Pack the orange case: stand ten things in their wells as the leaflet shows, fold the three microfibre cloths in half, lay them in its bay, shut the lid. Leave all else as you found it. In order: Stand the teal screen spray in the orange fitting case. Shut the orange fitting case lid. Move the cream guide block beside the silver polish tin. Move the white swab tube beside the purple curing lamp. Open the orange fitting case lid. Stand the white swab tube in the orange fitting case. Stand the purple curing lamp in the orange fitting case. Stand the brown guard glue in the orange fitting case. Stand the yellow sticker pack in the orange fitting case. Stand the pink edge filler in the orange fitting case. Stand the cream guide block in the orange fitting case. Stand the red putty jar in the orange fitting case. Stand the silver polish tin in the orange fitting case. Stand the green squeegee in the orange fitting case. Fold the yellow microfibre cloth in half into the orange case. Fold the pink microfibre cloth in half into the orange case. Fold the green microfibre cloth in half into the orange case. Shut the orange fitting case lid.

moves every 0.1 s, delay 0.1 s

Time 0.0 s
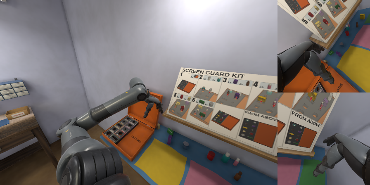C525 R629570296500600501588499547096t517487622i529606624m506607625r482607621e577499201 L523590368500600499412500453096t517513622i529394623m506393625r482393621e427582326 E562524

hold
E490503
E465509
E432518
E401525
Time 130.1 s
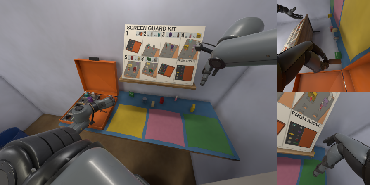C542 R582563349500600501557499582096t517487622i529606623m506607625r482607621e580491241 L447627367509547588404529494001t517468623i524445625m506456565r487458558e400596241 E535542

L463498504
L463498504499500500500
L463499504499500499500
L463499504499499499500
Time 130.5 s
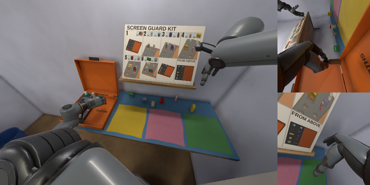C542 R582563349500600501557499582096t517487622i529606623m506607625r482607621e580491241 L433626368509548587404529494001t517468623i524445625m506456565r487458558e398594241 E535542

L463499505499499500500t501494499
L463499505
L464499506499500500500
L463499508497500500500
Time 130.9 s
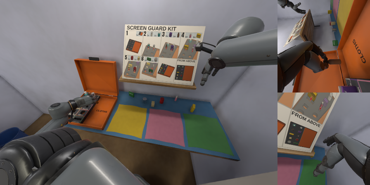C542 R582563349500600501557499582096t517487622i529606623m506607625r482607621e580491241 L414626370509549587405529493001t517468624i524445625m506456565r487458558e395591245 E535542

L461500510496500500500
L460501512495500500500
L458502514495500501500
L459503516495500501500
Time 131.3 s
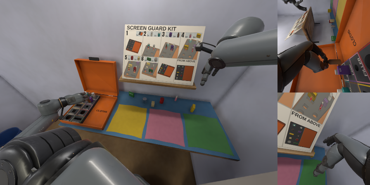C542 R582563349500600501557499582096t517487622i529606623m506607625r482607621e580491241 L399626374510554584405529492001t517468624i524445625m506456565r487458558e392588252 E535542

L462505517495500500500
L468507518495499500500
L475508518495499501500
L485508515496500501500
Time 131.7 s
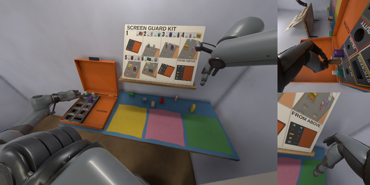C543 R583563349500600501557499582096t517487622i529606623m506607625r482607621e580491240 L381629382510561579405528490001t517468624i524445625m506456565r487458558e391584272 E535542

L493509512497500501500
L498510510
L500509508
L500506504
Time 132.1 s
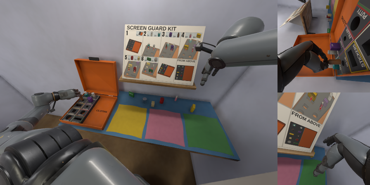C543 R582563349500600501557499582096t517487622i529606623m506607625r482607621e580491240 L378633387509563577404527489001t517468624i524445625m506456565r487458558e392585279 E535542

hold
hold
hold
hold
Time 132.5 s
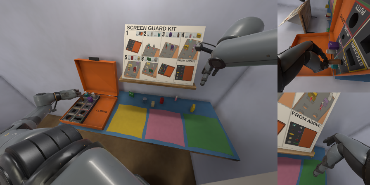C543 R582563349500600501557499582096t517487622i529606623m506607625r482607621e580491241 L378634388509563577404527489001t517468624i524445625m506456565r487458558e393586281 E535542

L500500500501500500500
L500501500502500500500
L500502500503500501500
hold
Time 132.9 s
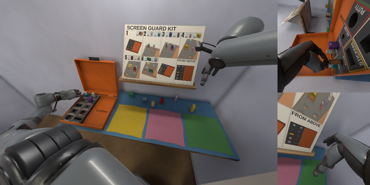C543 R582563349500600501557499582096t517487622i529606623m506607625r482607621e580491240 L378634388509562578404527489001t517468624i524445625m506456565r487458558e393586281 E535542

L501501499
L501501500
L500502500
L500503500501500500500
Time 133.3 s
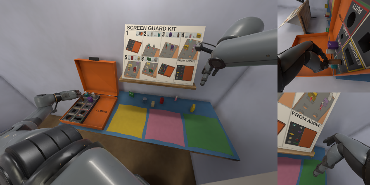C542 R582563349500600501557499582096t517487622i529606623m506607625r482607621e580491241 L378635388509561579404526490001t517468624i524445625m506456565r487458558e394587280 E535542

L500505500
L500507500
L501508500
L500508499
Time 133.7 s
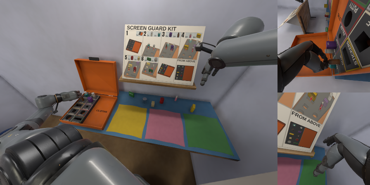C542 R582563349500600501557499582096t517487622i529606623m506607625r482607621e580491241 L378638388509560579404527490001t517468624i524445625m506456565r487458558e395589282 E535542

L500508499
L500507500t501493498i500505498
L500505500
L500503500
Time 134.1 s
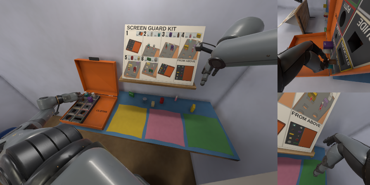C543 R582563349500600501557499582096t517487622i529606623m506607625r482607621e580491241 L378641388509560579404527490001t517468624i524445625m506456565r487458558e396590283 E535542

hold
hold
hold
Lt501497499i500503499
Lt500501500i500501500
